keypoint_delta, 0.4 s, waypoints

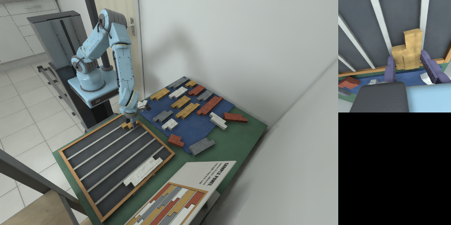R -144 657 493, 1 100 0, -72 1 70, 49. Camera 700, 5 74 67, 100 -7 0

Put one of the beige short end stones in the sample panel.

R502507501492499508506499494
